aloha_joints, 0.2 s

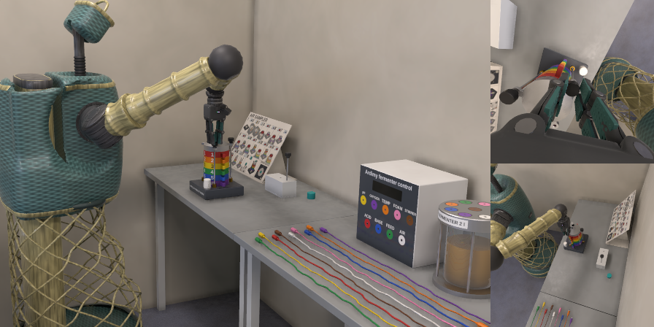R joints 131 43 60 126 -67 -73 160, 565 -119 252, 0 0 -100, -100 -4 0, 22. Torso joints 571. Base. Camera -618 -2487 780, 48 85 -23, 87 -49 2
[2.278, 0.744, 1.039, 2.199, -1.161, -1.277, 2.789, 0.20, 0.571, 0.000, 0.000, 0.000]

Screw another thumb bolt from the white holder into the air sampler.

[2.278, 0.745, 1.039, 2.199, -1.161, -1.277, 2.785, 0.29, 0.571, 0.000, 0.000, 0.000]
